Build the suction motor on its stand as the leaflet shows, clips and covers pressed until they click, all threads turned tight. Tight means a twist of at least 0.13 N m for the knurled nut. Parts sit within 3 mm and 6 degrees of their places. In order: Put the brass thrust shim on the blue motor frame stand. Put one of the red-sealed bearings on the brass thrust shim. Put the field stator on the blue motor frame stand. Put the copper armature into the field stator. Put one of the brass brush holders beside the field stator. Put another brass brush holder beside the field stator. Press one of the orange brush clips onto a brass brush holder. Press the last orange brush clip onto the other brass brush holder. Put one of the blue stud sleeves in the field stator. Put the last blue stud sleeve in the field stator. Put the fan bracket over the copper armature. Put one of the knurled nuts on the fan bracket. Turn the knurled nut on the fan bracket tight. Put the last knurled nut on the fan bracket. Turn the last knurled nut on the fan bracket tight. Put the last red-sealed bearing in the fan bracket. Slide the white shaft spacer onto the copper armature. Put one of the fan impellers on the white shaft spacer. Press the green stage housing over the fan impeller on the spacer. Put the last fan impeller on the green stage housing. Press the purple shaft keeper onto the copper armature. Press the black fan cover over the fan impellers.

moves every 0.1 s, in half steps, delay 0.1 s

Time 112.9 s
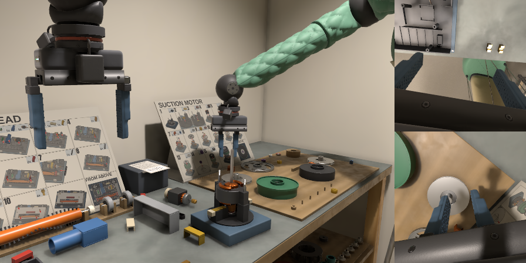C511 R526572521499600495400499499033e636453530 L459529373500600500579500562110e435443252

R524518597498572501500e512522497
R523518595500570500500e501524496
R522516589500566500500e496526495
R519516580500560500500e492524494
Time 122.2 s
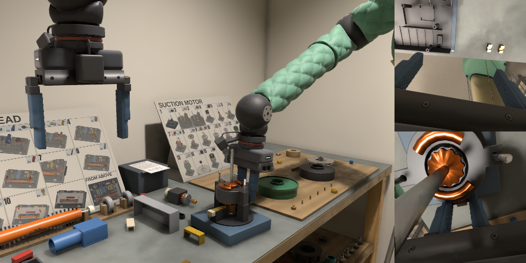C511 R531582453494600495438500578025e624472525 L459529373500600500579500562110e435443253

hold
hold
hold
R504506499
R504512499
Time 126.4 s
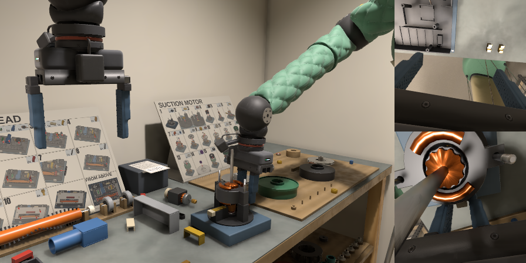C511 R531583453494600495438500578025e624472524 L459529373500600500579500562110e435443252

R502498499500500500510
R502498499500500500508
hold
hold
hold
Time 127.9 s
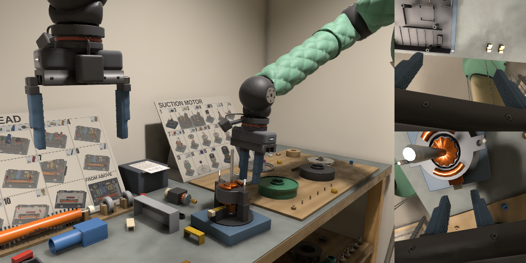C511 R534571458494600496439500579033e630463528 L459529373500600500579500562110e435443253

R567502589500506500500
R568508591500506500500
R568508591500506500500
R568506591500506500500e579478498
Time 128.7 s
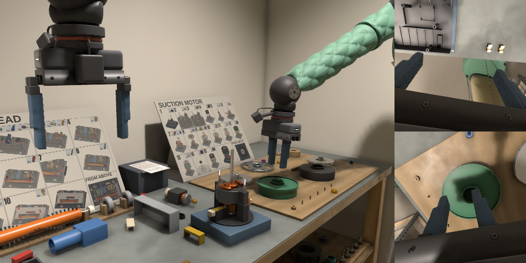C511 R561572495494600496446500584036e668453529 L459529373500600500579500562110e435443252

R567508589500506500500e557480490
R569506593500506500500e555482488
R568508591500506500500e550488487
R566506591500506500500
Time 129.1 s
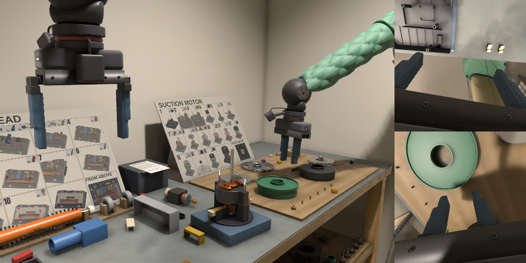C511 R575574514494600496450500587036e683449526 L459529373500600500579500562110e435443252

R565506587502506499500
R565506587502506499500
R565506587500506500500e526496490
R567506589500506500500e522496491
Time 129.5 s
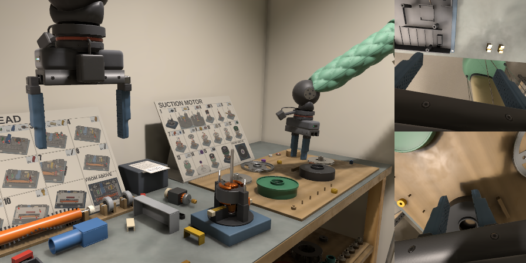C511 R588576533494600497454500589036e694448523 L459529373500600500579500562110e435443252

R567506589500506500503e519498492
R566508589502508499500e515502494
R562506586502506499500e509506495
R558506579500506500500e505508496
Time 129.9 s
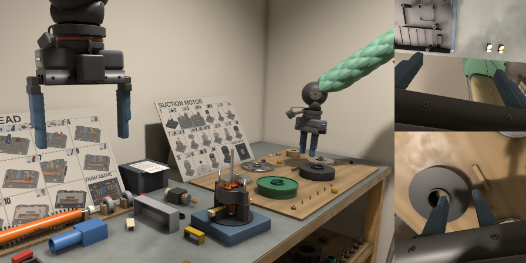C511 R601578552494600497458500591039e700446520 L459529373500600500579500562110e435443252

R551506567e496504501
R536512544502504499500
R517518522
R506514505
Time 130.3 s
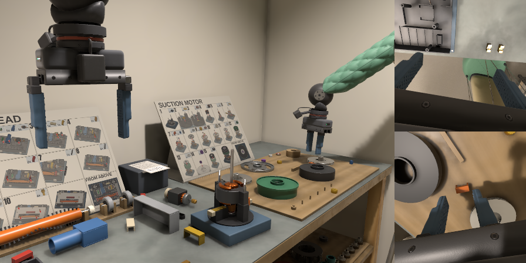C511 R612581567493600497461500592039e702447519 L459529373500600500579500562110e435443252

hold
hold
hold
hold
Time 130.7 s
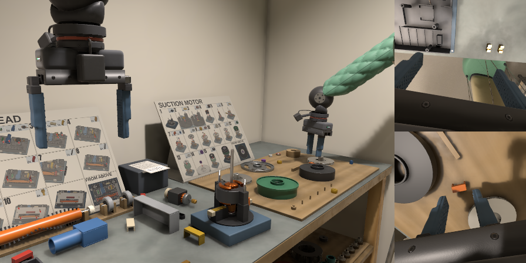C511 R612583568494600497461500592039e702448520 L459529373500600500579500562110e435443252

hold
R499498498
R499498496
hold
hold
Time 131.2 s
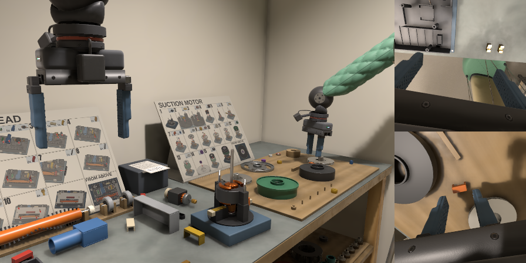C511 R612583567494600497462500592039e701448520 L459529373500600500579500562110e435443252

hold
R501510498
R499524498
R499538498
R499540498
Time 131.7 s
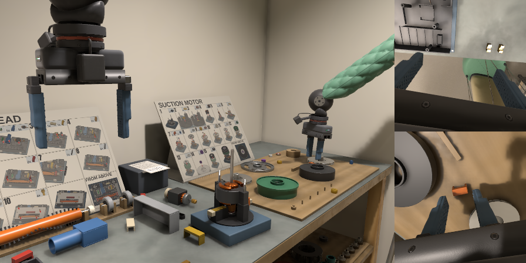C511 R612587567494600497461500592039e700449520 L459529373500600500579500562110e435443252

R501532498
R503520497
R501508498
hold
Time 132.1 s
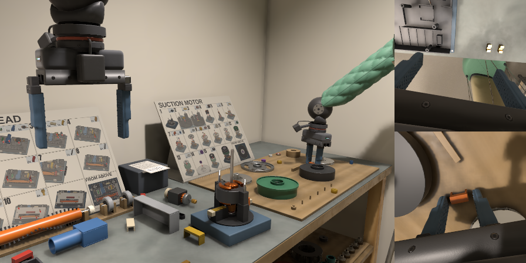C511 R612593567494600497462500592039e697453521 L459529373500600500579500562110e435443252

hold
R499496498500500500461
hold
hold
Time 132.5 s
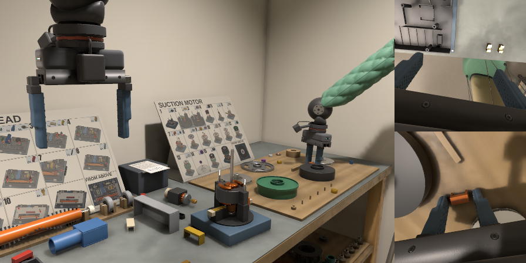C511 R612593567494600497461500592039e697453521 L459529373500600500579500562110e435443252

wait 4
R501498498
hold
hold
R501482498
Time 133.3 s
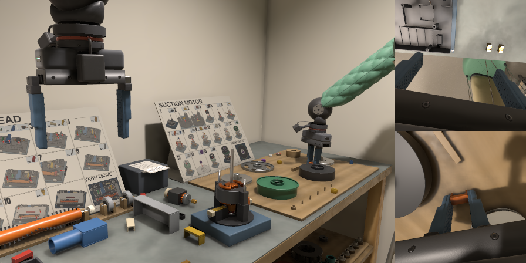C511 R612593567494600497461500592025e697453521 L459529373500600500579500562110e435443252

R499464496500498500500e501484502
R492444486500490500500e508478500
R479438471500480500500e506478500
R463444446500464500500e493478506
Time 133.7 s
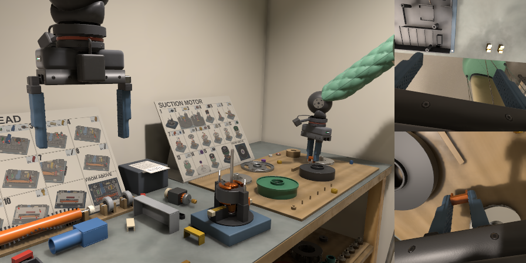C511 R611586565494600497457500590025e699450520 L459529373500600500579500562110e435443252

R446456428500448500500
R437466420500440500500
R437468418500440500500
R439466418500440500500e461490517
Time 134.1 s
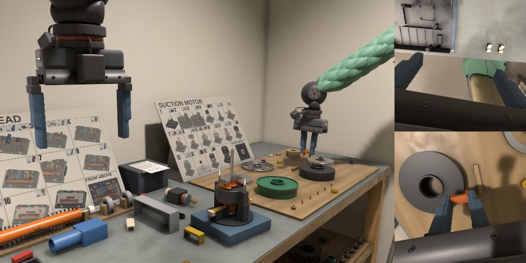C511 R599577551495600495427500569025e699446521 L459529373500600500579500562110e435443252

R441466417498440501500
R441466417498440501500
R441466417500440500500
R441468419500440500500e442490521
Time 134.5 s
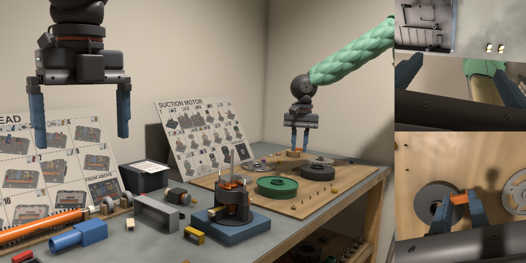C511 R587571534497600494405500531025e693444524 L459529373500600500579500562110e435443252

R439468418500440500500e429490523
R437466420500440500500e425490522
R441468419499440498500e425494520
R441468419500440500500e420492519
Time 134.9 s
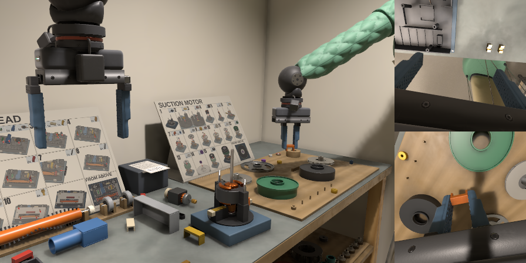C511 R574564517501600494401500488025e682441527 L459529373500600500579500562110e435443252

R441468419498440501500
R442468421498442501500
R442466421500442500500
R441466417500440500500e401486512
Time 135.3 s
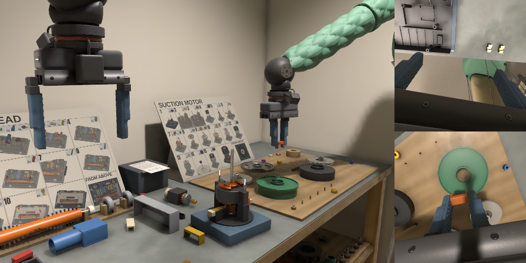C511 R561558500504600494415500447025e667439531 L459529373500600500579500562110e435443252

R442468421500442500500e398482509
R440468422498440501500e397484505
R442468421498440501500e398488500
R442466421500440500500e395484497
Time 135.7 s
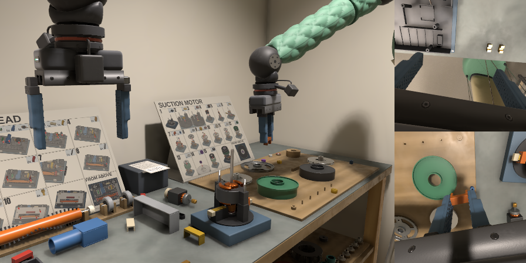C511 R548551484506600496446500416025e647436532 L459529373500600500579500562110e435442252

R442468421500442500500e391488492
R439466420500440500500e390482488
R441468419498440501500e389482482
R439464420499440502500e391482477
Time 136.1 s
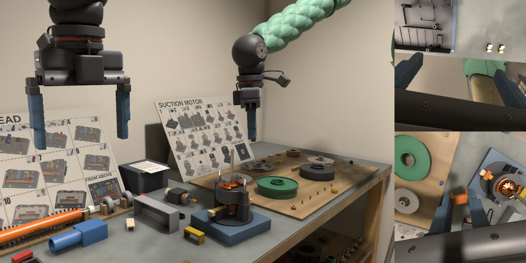C511 R535545467507600499487500401025e626432531 L459529373500600500579500562110e435443252

R442468421501442502500
R441468419500440500500
R440466422500440500500
R443476427500440500500
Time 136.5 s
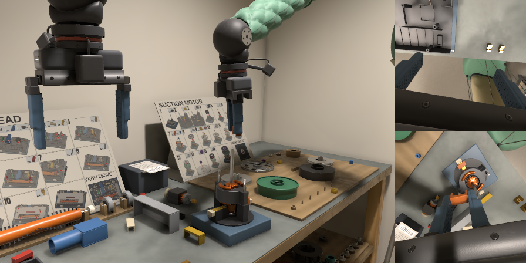C511 R521539450507600502530500405025e604427526 L459529373500600500579500562110e435442253

R452492435500444500500e410498462
R463522450498460501500e425518465
R475552464499478502500
R491574484499492502500
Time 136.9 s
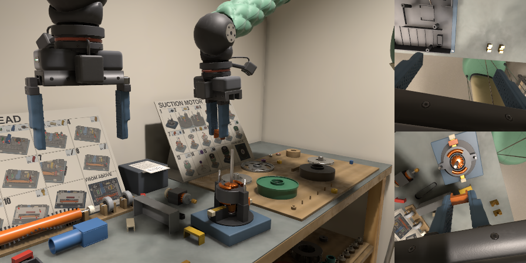C511 R511540438506600504561500421025e586427518 L459529372500600500579500562110e435443253

R501584496
R504588501
R504588499
R502580499
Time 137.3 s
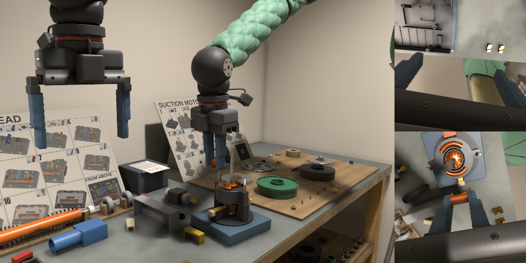C511 R511559437506600504562499422025e582439516 L459529373500600500579500562110e435443253

R501568498e480548483
R502552499
R502538499
R504530501
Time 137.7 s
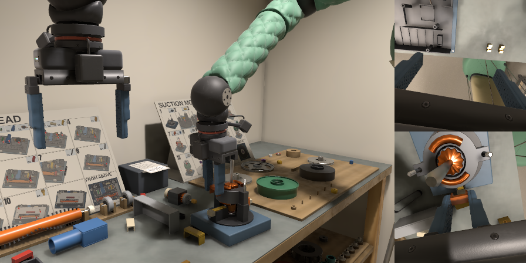C511 R510572436505600504562500422025e579449513 L459529372500600500579500562110e435443253

R504526501
R504514501
R502504499
hold
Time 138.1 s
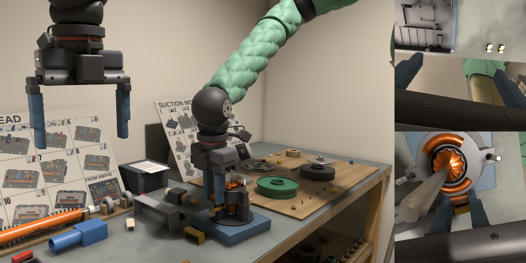C511 R511577437505600504562500422025e579453513 L459529373500600500579500562110e435443253

hold
R504496499502500499500
hold
R504502499
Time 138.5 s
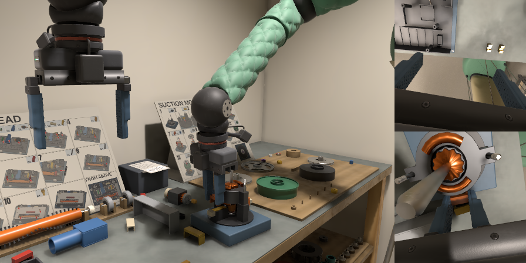C511 R511577436505600505562500422025e578453512 L459529372500600500579500562110e435443253

R504514501
R506520500
R504518501
R502516499
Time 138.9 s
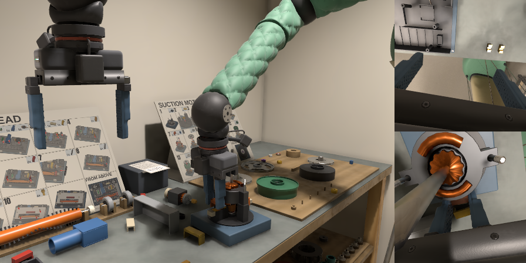C511 R511580437506600505562500422025e578454512 L459529373500600500579500562110e435443253

R502514499
R504510499
hold
hold
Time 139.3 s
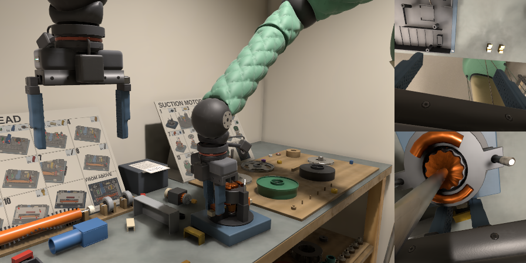C511 R511583437506600505562500422025e578457511 L459529373500600500579500562110e435443253

hold
hold
R504500501
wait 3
R504506501
R504512501
R504516501
R504518501
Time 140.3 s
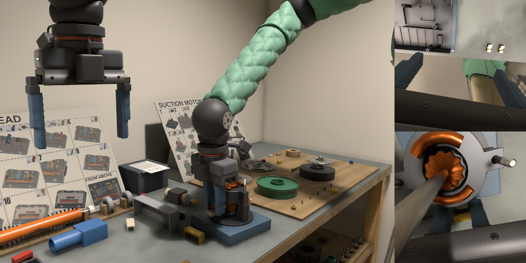C511 R511583437505600505562500422025e578457511 L459529372500600500579500562110e435443253

hold
R504514501
R506504500
R506496500
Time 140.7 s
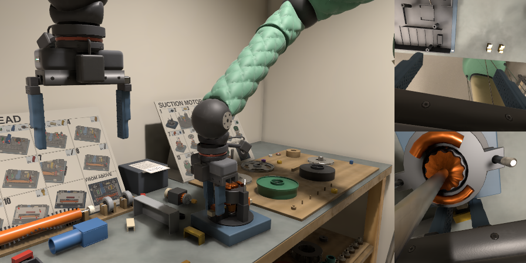C511 R511583437506600505562500422025e578457511 L459529372500600500579500562110e435443253

R506494500
hold
hold
hold
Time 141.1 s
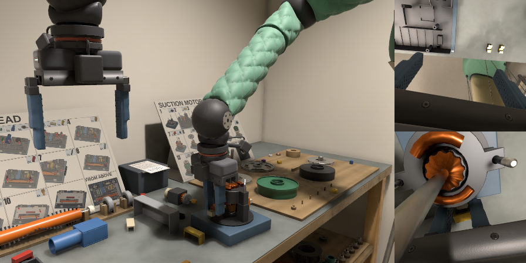C511 R511583437505600504562500422025e578457512 L459529373500600500579500562110e435443253

R504496499
R504498499501500498510
R504498499502500499508
hold
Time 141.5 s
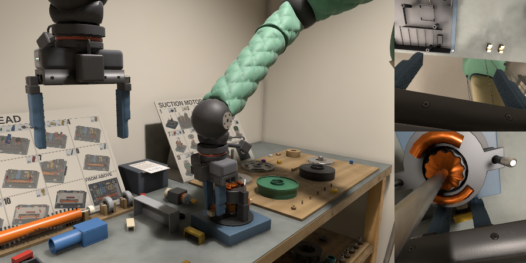C511 R511584437506600505562500422035e578457511 L459529373500600500579500562110e435443253

hold
hold
hold
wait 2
R504480501
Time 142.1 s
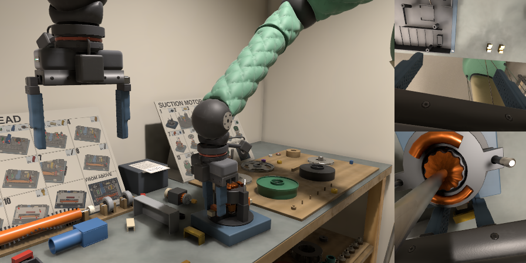C511 R511584437506600505562501422033e578457511 L459529373500600500579500562110e435443253

R504460501
R502438499
R504422499
R502408499
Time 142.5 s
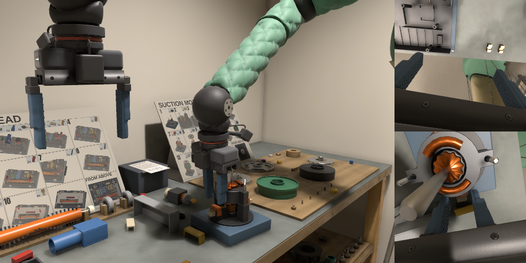C511 R511574437505600505562501422033e579452513 L459529373500600500579500562110e435443253

R502402499e503432510
R502398499
R504398501
R512408513499504498500
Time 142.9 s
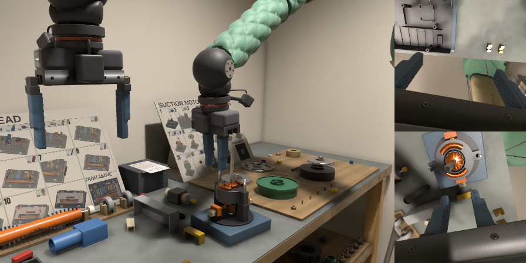C511 R511554437505600505562501422033e581438515 L459529373500600500579500562110e435443253

R519422530498514501500
R527456550499532502500
R535488565499546502497
R540512574499552502500e573514531
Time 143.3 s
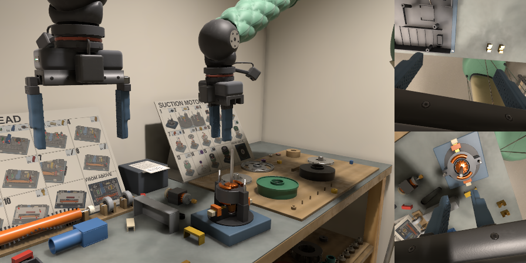C511 R515541444505600504549501413033e590429520 L459529372500600500579500562110e435443253

R541522578499554502500e577520530
R542524579499554502497e578524525
R542526581499556504500e581528522
R541522584501554504500e581520520
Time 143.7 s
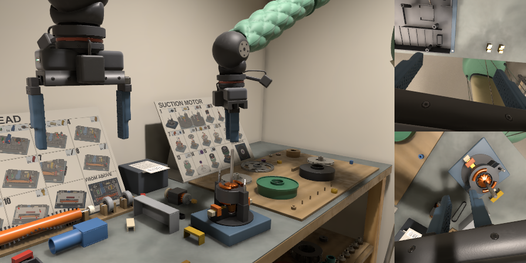C511 R523546461504600500511500401029e608432527 L459529373500600500579500562110e435443253

R542524581501554504500e575520516
R544526581501556504500
R541528578501554504497
R534542565501544504500
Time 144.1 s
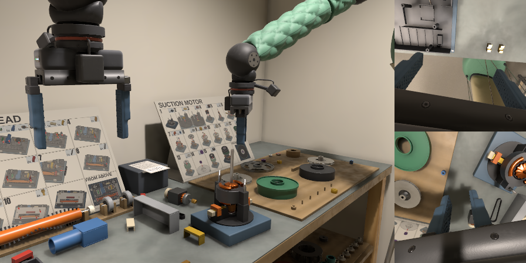C511 R531552478501600500472500404026e626436531 L459529373500600500579500562110e435443252

R528558552501534502500
R517572530501518502500
R508582514e484548494
R505584503
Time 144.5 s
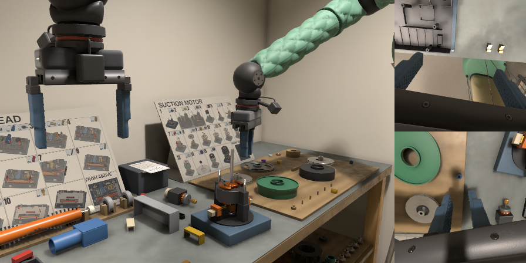C511 R536565488500600499452499412026e635444532 L459529373500600500579500562110e435443252

R502580499502500499500
R504564499
R504542499
R504520501
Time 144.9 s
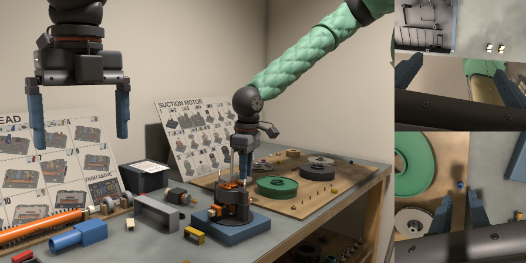C511 R536581488501600500452500412026e631453530 L459529373500600500579500562110e435443252

R502504499
R502498499
hold
R502500499
R502512499
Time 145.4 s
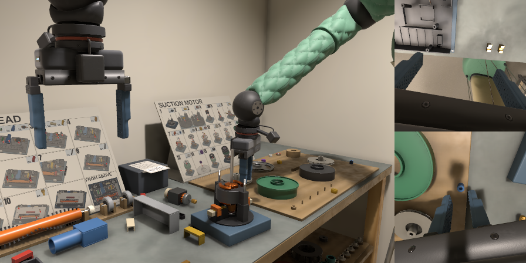C511 R536582488500600500452500412026e631455530 L459529373500600500579500562110e435443252

R502526499
R503538497
R501542498
R502536499e481522493
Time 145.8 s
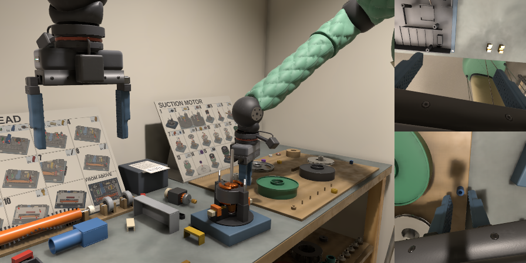C511 R536588488500600500452500412026e629458529 L459529373500600500579500562110e435443252

R504524501
R502508501
hold
hold
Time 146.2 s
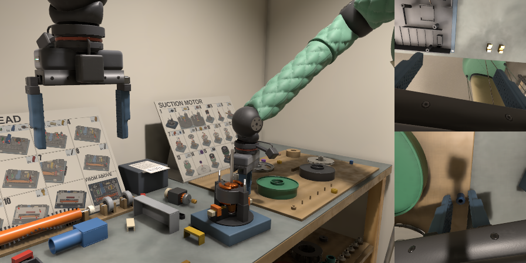C511 R536594488500600500452500412026e628461528 L459529373500600500579500562110e435443252

R504498499500500500474
hold
hold
hold
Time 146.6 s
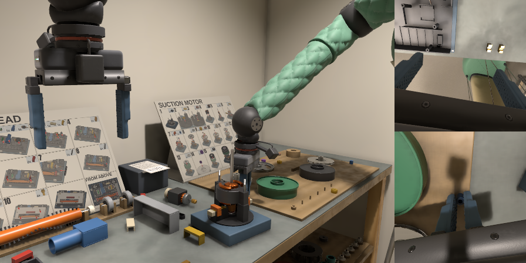C511 R536594488500600500452501412013e628462528 L459529373500600500579500562110e435443252

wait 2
R502482499
R502464499
R503440497
R507426488
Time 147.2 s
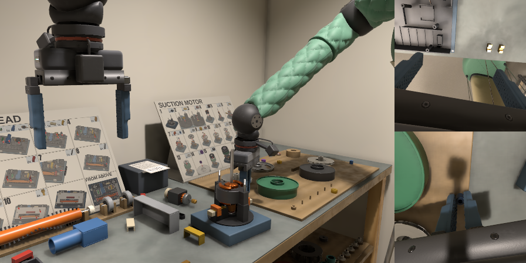C511 R536590488500600500452500412013e629460528 L459529373500600500579500562110e435443252

R511418468500506500500e509460508
R515420446500512500500e502466506
R519430424500516500500e499482502
R522446412498518501500e491498498
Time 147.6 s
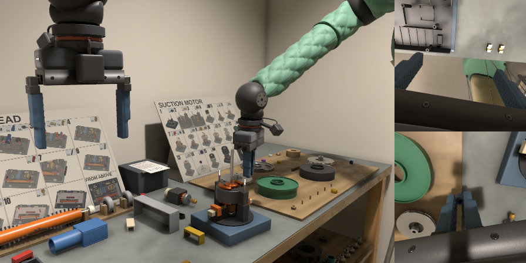C511 R537574482500600501449500414013e632451530 L459529373500600500579500562110e435443252

R515450402498522501500e476502497
R505452401500522500500
R491450403499522498500
R477450405499520498500
